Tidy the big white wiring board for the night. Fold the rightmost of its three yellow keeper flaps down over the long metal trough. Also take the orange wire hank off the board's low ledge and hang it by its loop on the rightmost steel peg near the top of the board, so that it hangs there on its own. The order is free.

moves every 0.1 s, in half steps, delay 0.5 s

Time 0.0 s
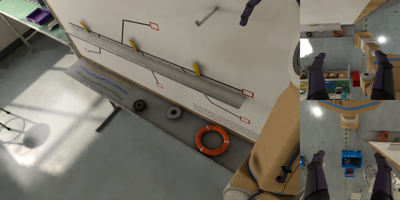C551 R612594291500600500423500564126t500426646i500574647e625568233 L547595361500600500577500436126t500575646i500426647e545563303

R501498494 L501498494
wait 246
L493502498501500504500t500497500i500504500
L481508502499500508500t500488500i500512500
L464518506498502517500t500488500i500512500e497500502
L450528511497504525500t500490500i500511500e496498498
L437538514496504531500t500493500i500511500e502500499
L428544516496504537500t500494500i500511500e511504501
L427546517497504538500t500494500i500511500e521508501
L428544516500506538500t500494500i500511500e531514504
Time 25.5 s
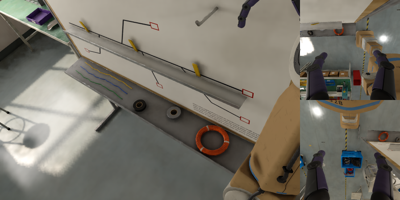C551 R612594291500600500423500564126t500426646i500574647e625568233 L543597362493600499576504435112t500565646i500436647e544563303

L428544516500508538500t500493500i500511500e541522506
L430544515500508538500t500493500i500511500e550530512
L432544513500508538500t500492500i500512500e552534517
L432544513501510540500t500492500i500511500
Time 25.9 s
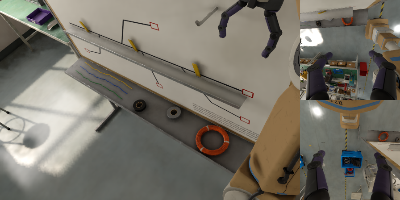C551 R612594291500600500423500564126t500426646i500574647e625568233 L528607366469595496571521433092t500556646i500448647e546564303

L430544512501512540500t500492500i500505500
L435542511503512539500t500492500i500505500
L436540510504514538500t500489500e532536521
L438538508504514538500t500498500i500507499e519530524
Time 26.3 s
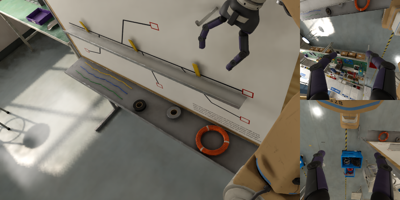C551 R612594291500600500423500564126t500426646i500574647e625568233 L512617371444583498559538429071t500548646i500461647e555569305

L441536506504516538500t500491498i500517496e517530528
L441538506504518538500t500496499i500504499e519536531
L445536505503518536500t500496500i500496501e520542532
L450534504505520535500e527556535
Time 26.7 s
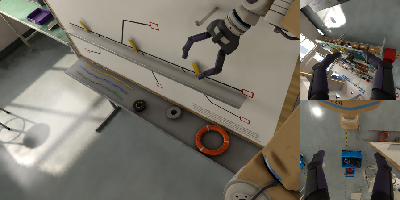C551 R612594291500600500423500564126t500426646i500574647e625568233 L497627375424565504540553425053t500537646i500468647e564577309

L451534503505522535500
L453532502506524533500i500497500
L457530501506524533500
L462528500505526532500
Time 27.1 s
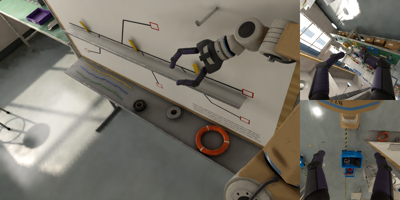C551 R612594291500600500423500564126t500426646i500574647e625568233 L484635378411543515517562423039t500531645i500476646e567583315

L466524499505528529500
L469524496505528526500
L473522495505528526500e495610539
L476520496505530526500
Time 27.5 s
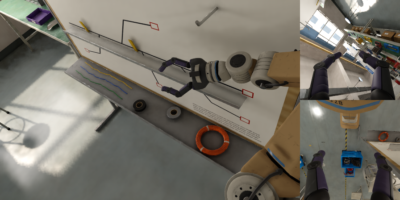C551 R612594291500600500423500564126t500426646i500574647e625568233 L474642380407520531489566425045t500531646i500469647e572597323

L482518496504532525500
L486516496503532523500
L491514495502532522500
L493512495501534520500
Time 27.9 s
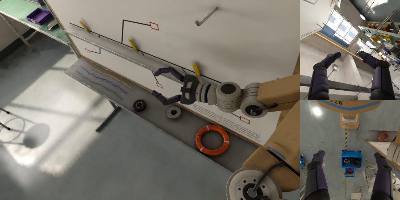C551 R612594291500600500423500564126t500426646i500574647e625568233 L467647380413500550462564433046t500531646i500469647e573618331

L498510494501534520500
L501510494501536520500
L505508496501536517500e417636433
L509508498501536517500e411624417
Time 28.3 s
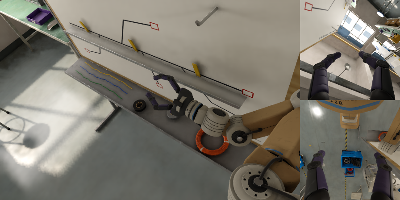C551 R612594291500600500423500564126t500426646i500574647e625568233 L465651381428486568438556446046t500531646i500469647e568648334

L513508500498536517500e410596421
L516508500497536515500e402576422
L518506504497538515500e398562420
L519506505495536517500e398546423
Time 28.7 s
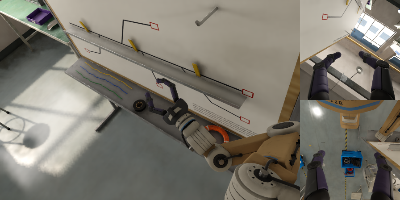C551 R612594291500600500423500564126t500426646i500574647e625568233 L465654382450478584419546464046t500531646i500469647e552679325

L522506508495536517500e402528435
L523506510494536515500e404514446
L526508513492534516500e408504458
L528510516492536516500e406496465
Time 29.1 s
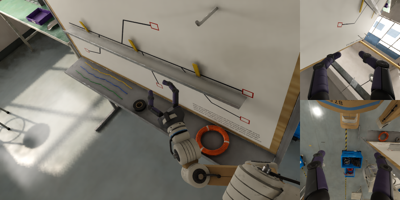C551 R612594291500600500423500564126t500426646i500574647e625568233 L469656383476475594408536486046t500531646i500469647e532696308

L531510519491536515500e409486475
L530510525490534516500e410478482
L531514529489532519500e413472493
L532516534489532519500e413464503
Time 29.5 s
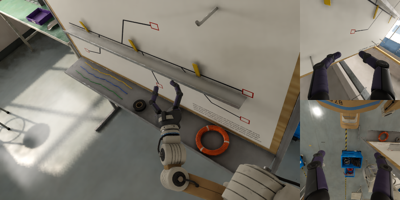C551 R612594291500600500423500564126t500426646i500574647e625568233 L475658386504478598404525509046t500531646i500469647e512700296

L531520542486532518500e414454517
L530526550486530518500e423448535
L529530559485528520500e437444555
L529534566483528521500
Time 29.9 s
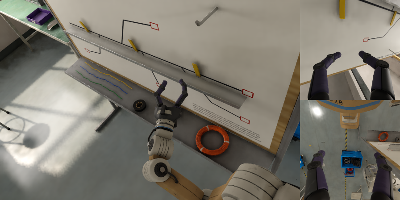C551 R612594291500600500423500564126t500426646i500574647e625568233 L482662392531487594407515532046t500531646i500469647e493696292

L525534567485524520500
L517532560488518517500
L512522544491512515500
L505512526495506509500
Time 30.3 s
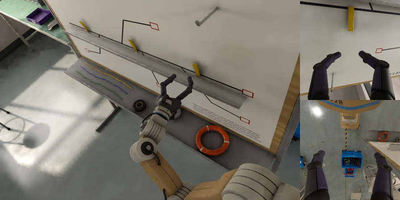C551 R612594291500600500423500564126t500426646i500574647e625568233 L489669403552501585415506552046t500531646i500469647e477686299

hold
hold
hold
hold
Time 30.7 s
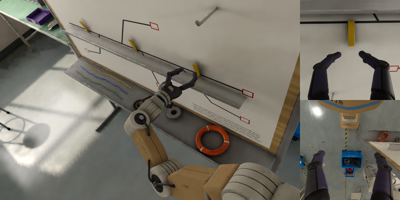C551 R612594292500600500423500564126t500426646i500574647e625568233 L494677416564516576423502564046t500531646i500469647e469672313

hold
hold
hold
L502492493
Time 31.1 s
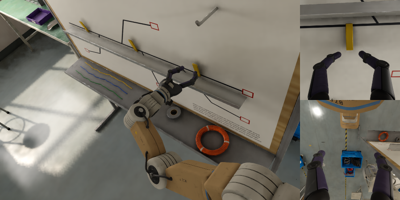C551 R612594291500600500423500564126t500426646i500574647e625568232 L494678418564518575424501565046t500531646i500469647e469670315

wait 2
L502496496t500499500i500501500
L507500502t500495500i500505500
L514504512
L523508523498500501500t500496500i500505500
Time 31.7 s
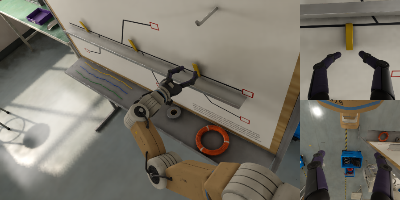C551 R612594291500600500423500564126t500426646i500574647e625568233 L494677418564518575424501565046t500531646i500469647e469671315

L529510530t500497499i500505499
L525510526t500499500i500501500
L517506515
L508500504
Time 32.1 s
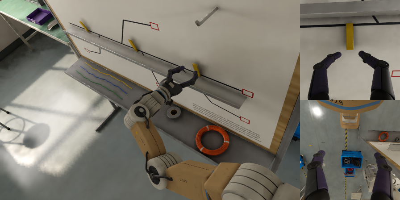C551 R612594291500600500423500564126t500426646i500574647e625568233 L495678419564518575424501565041t500529646i500471647e470671316

L503496498
hold
Lt500495500i500505500
hold
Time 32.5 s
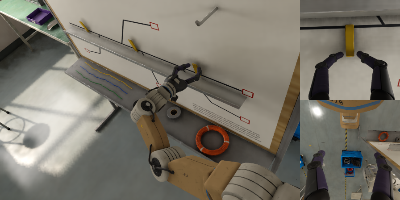C551 R612594292500600500423500564126t500426646i500574647e625568233 L500681425564519575424501565034t500525646i500475646e472670321

Lt500495500
Lt500495500i500505500
Lt500495500i500505500
Lt500495500
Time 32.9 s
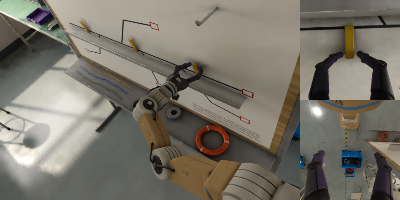C551 R612594291500600500423500564126t500426646i500574647e625568232 L501681426564519575424501565034t500525646i500475646e472670321

Lt500498499i500503499
Lt500495498i500508497
Lt500492496i500513495
hold
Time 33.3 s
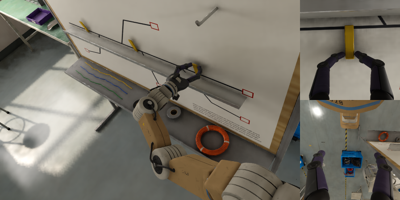C551 R612594291500600500423500564126t500426646i500574647e625568233 L501681426564519575424501565023t500519646i500480647e472670321

Lt500491497i500513496
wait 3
L496498488501500502500
L489502480
L482508471
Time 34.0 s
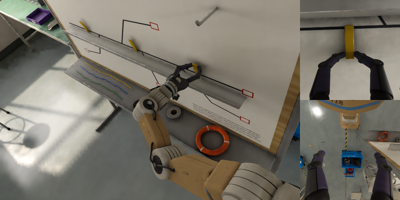C551 R612594291500600500423500564126t500426646i500574647e625568232 L501681426564519575424501565019t500517646i500482646e472670321

L476516466502500499500
L474524464
L476530466
L481536469
L483540472501500502500
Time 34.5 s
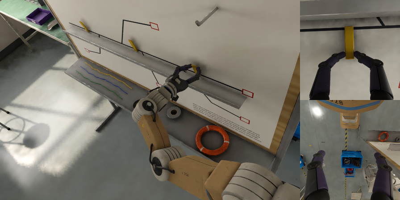C551 R612594291500600500423500564126t500426646i500574647e625568232 L499682424564519575424500565019t500518646i500482646e471670318

L487542480
L492542486
L497534490
L499522493
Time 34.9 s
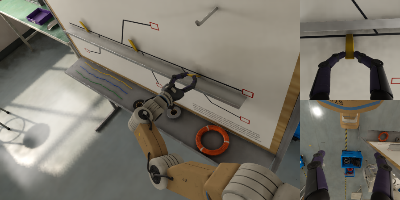C551 R612594291500600500423500564126t500426646i500574647e625568233 L493688417564518575424500565019t500517646i500482647e469672313

hold
L501500494
hold
hold
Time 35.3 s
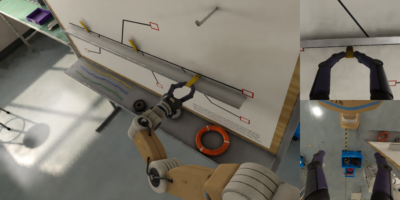C551 R612594291500600500423500564126t500426646i500574647e625568233 L491698414564518575424500565019t500517646i500482647e469673313

Lt500493497i500510496
Lt500498499i500504499
Lt500501500i500499500
Lt500503500i500497500
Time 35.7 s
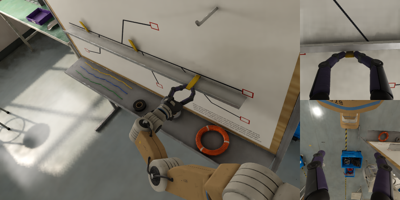C551 R612594291500600500423500564126t500426646i500574647e625568233 L491700414564517575424499565019t500517646i500482647e469673313

Lt500503500i500497500
hold
L502494496t500502500i500499500
hold
L501494494t500506500i500495500
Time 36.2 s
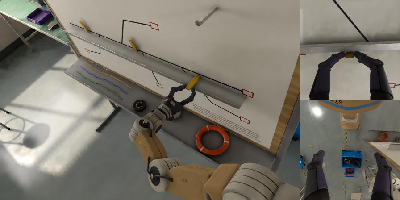C551 R612594291500600500423500564126t500426646i500574647e625568233 L491701414564518575424500565023t500519646i500480647e469673313

L498498488t500513500i500488500
L497508480497500502500
L505526471492500506500
L516548462488498507500e511528476
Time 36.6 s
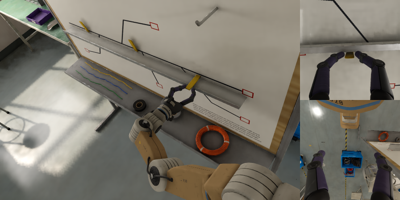C551 R612594291500600500423500564126t500426646i500574647e625568233 L491701414564518575424500565027t500522646i500478647e469673313

L531564462485498510500e521536475
L544578465482500512500e527534479
L549584469480500513500
L550586470480498516500
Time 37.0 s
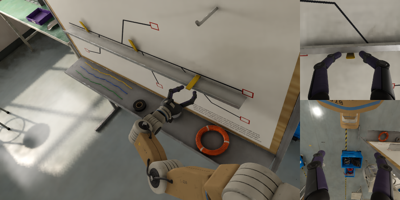C551 R612594291500600500423500564126t500426646i500574647e625568233 L490704411563522574424500565050t500534646i500467647e469674310

L549586472480498516500
L547586473480498516500
L546588471480498516500
L544588468478496517500
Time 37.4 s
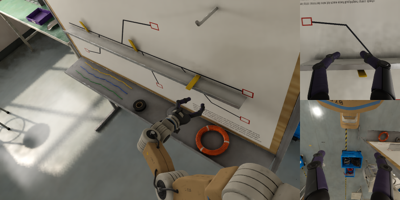C551 R612594291500600500423500564126t500426646i500574647e625568233 L498721404560536571423501564052t500535646i500466647e474682304

L538586465478496520500e537526491
L537586460476496521500
L539582456476496521500
L541576458476494521500
